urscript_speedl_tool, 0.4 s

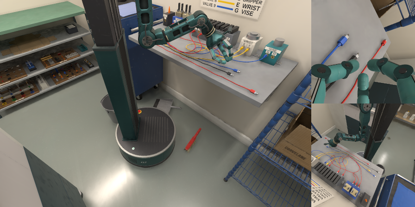R 350 437 725, 51 60 -61, -47 -40 -78, 16, tips 0 -16 152, 14 8 153, -14 8 153. Base. Camera 1391, -2 72 69, 100 3 0

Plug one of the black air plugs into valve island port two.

speedl(in_tool([-0.034, -0.010, 0.026, -0.05, -0.03, 0.05]), a=5)
rq_move(227)
set_thumb([0.000, 0.000, 0.000])
set_index([0.000, 0.000, 0.000])
set_middle([0.000, 0.000, 0.000])
set_base([0.000, 0.000, 0.000])
